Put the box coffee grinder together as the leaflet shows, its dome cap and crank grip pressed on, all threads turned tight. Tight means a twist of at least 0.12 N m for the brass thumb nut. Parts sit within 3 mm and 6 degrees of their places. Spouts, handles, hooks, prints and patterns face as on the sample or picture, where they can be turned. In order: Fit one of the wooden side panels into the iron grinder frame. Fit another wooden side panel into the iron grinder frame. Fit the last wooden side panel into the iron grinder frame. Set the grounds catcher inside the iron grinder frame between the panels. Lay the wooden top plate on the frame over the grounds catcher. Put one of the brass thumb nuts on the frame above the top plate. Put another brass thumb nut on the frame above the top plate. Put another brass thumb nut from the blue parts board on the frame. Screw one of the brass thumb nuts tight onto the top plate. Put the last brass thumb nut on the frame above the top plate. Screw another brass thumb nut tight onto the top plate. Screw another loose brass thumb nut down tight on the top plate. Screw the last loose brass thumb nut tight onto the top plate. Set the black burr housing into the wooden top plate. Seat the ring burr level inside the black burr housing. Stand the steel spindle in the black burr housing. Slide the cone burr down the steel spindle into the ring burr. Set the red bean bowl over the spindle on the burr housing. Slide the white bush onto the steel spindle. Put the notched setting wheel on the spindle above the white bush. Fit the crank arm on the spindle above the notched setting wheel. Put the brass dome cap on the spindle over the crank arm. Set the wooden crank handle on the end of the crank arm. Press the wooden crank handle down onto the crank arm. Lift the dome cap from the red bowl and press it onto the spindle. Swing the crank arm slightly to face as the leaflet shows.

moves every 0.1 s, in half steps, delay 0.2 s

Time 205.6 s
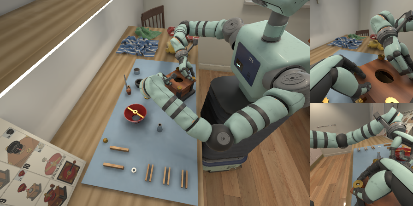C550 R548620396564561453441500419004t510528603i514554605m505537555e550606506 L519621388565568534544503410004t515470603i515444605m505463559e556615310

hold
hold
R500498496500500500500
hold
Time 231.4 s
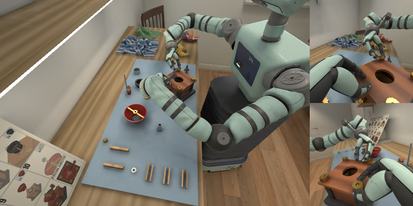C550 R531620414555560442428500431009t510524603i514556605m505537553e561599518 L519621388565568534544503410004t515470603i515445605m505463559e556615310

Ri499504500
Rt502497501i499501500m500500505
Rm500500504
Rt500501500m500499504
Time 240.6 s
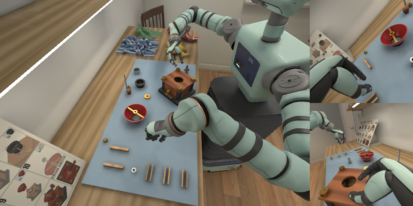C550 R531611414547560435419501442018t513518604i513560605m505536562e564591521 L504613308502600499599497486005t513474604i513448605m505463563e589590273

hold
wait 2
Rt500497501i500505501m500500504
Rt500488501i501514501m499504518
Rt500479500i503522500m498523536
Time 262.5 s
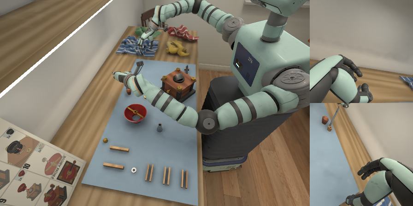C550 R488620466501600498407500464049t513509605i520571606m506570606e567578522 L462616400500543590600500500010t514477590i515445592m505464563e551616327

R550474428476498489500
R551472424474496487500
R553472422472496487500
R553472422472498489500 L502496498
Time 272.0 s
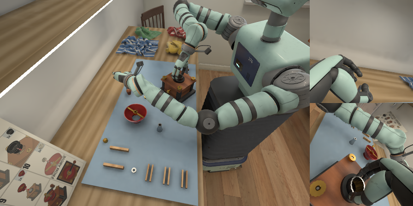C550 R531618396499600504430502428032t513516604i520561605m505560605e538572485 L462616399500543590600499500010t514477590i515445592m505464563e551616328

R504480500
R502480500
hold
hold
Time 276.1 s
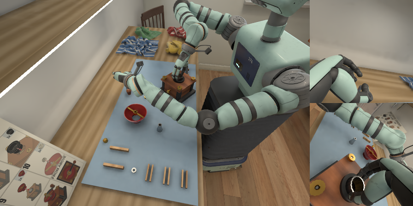C550 R531618396498600505430502428032t513516604i520561605m506561606e538571485 L462616399500543590600500500010t514477590i515445592m505464563e551616327

hold
R502502500502500500500
hold
R502498500
R502490500
R502484500t502515497i499493499m499493498
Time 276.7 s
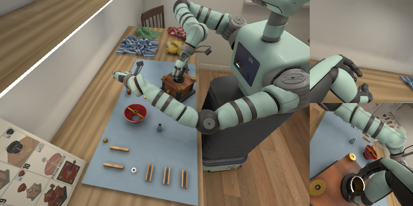C550 R531618396497600505430502428032t513516604i520561605m506561606e538571484 L462616399500543590600500500010t514477590i515445592m505464563e551616328

R504480500t501512497i499494499m499494498
R504480500
R502480500t501512498
R502484500
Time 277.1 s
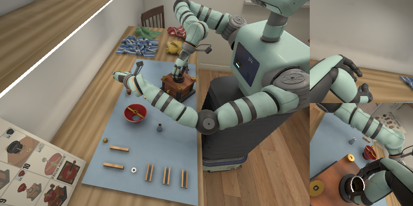C550 R531617396498600505430502428032t513516604i520561605m506561606e538569484 L462616399500543590600499500010t514477590i515445592m505463563e550616327

hold
hold
Rt501513498
Rt501515497i499493499m500493498
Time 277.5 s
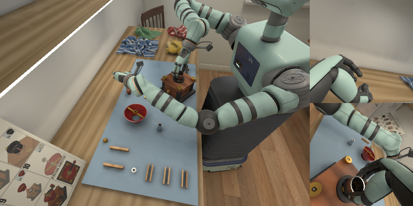C550 R531614396498600505430502428032t513516604i520561605m505561605e539567484 L462616399500543590600500500010t514477590i515445592m505464563e551616327

R502496500500504500500t501517496i499492499m500492498
R502498500500508500500
R502498500498516500500
R502496500498524500500i499491498m500491498
R502496498500530498500
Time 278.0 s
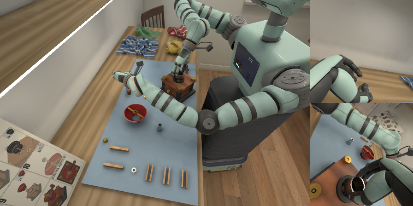C550 R531614396498600505427502432032t513517604i520561606m506561606e539567484 L462616399500543590600500500010t514477590i515445592m505464563e551616327

R502496498500530498500
R502496500500524500500
R502496500500518500500
R504496500500510500500
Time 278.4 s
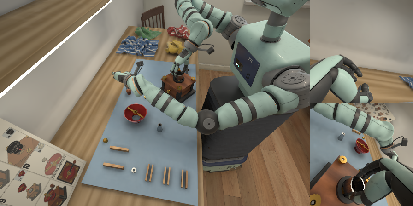C550 R531614396500600504415502447032t513517604i520561605m506561606e539562480 L462616399500543590600500500010t514477590i515445592m505464563e551616327

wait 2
R502496500
hold
R502500500500502502500
R504504500500502504500
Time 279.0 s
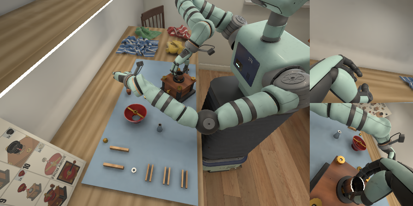C550 R531613396501600504411503454032t513517604i520561605m506561606e539560478 L462616399500543590600500500010t514477590i515445592m505464563e551616327

R504506500500500504500
R502506500
R502506500t500517496m500491497
R502506500
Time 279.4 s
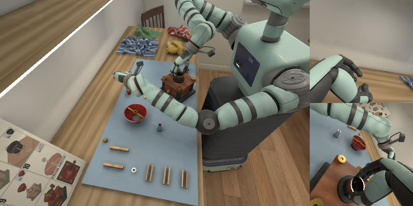C550 R531615396498600505411501455032t513517604i520561605m506561606e539560477 L462616399500543590600500500010t514477590i515445592m505464563e551616327

R502506500
R504508502
R504508502
R502506500
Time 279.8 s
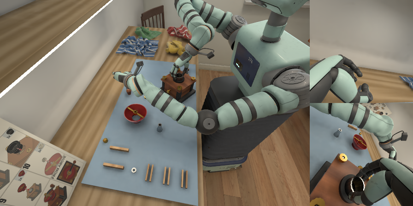C550 R531617396498600505411501455032t513517604i520561605m506561606e538561477 L462616399500543590600500500010t514477590i515445592m505464563e551616327

R502504500
hold
R502498500
hold
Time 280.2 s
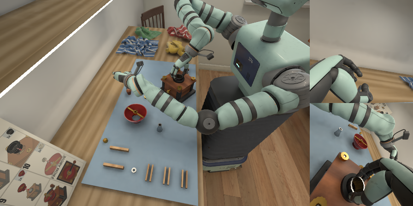C550 R531618396498600504411500455032t513516604i520561605m506560606e538563477 L462616399500543590600500500010t514477590i515445592m505464563e551616327

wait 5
R502502500
hold
hold
R502492500
R504484500
R504478500500500502500
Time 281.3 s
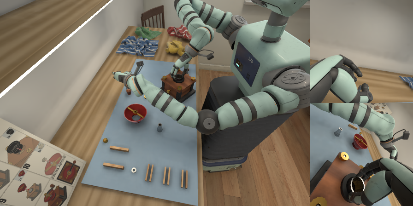C550 R531618396498600504411500455031t512516604i520560605m506560606e538563477 L462616399500543590600500500010t514477590i515445592m505464563e550616327

R502478500
R502478500
R502480500
R502488500
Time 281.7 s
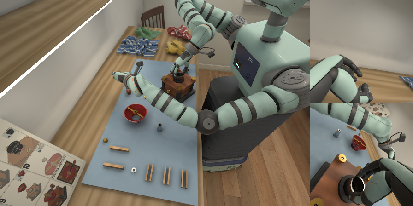C550 R531615396498600504411500455032t512516604i520561605m506560606e539560477 L462616399500543590600500500010t514477590i515445592m505464563e550616327

hold
hold
R502496500500494500500
R504498500500488500500
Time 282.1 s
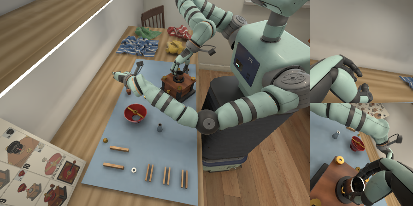C550 R531613396498600504411500455032t512516604i520561605m506560606e539559478 L462616399500543590600500500010t514477590i515445592m505464563e551616327

R504498500500480500500
R502498500500472500500
R502498500500470500500
R502498500500472500500
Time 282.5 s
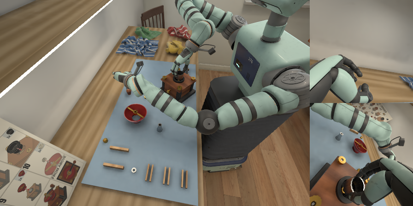C550 R531613396497600504415500447032t512516604i520561605m506560606e539561480 L462616399500543590600500500010t514477590i515445592m505464563e551616327

R502498500500478500500
R502498500500486500500
hold
hold
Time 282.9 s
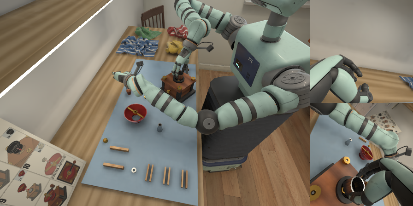C550 R531613396497600504427500432032t512516604i520561605m506560606e539566484 L462616399500543590600500500010t514477590i515445592m505463563e551616327

hold
R502500500
R504504500
R504506500500498498500
R502506500t502517496
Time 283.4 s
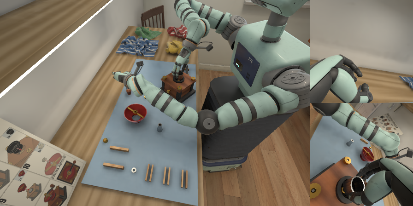C550 R531613396496600504430500429032t512516604i520561605m506560606e539567485 L462616399500543590600500500010t514477590i515445592m505464563e551616327

R502506500
R504508500
R502508500
R502508500
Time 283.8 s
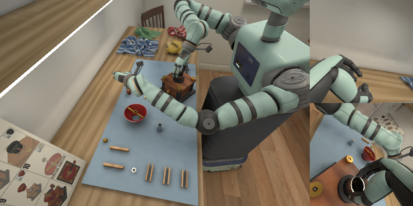C550 R531616396497600504430501428032t513516604i520561605m506560606e539569485 L462616399500543590600500500010t514477590i515445592m505464563e551616327

R502506500
R502506500
R502504500
hold
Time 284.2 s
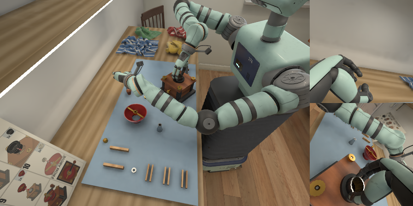C550 R531618396497600504430501428032t513516604i520561605m506560606e538570485 L462616399500543590600500500010t514477590i515445592m505464563e551616327

hold
R502498500
hold
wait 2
R502496500
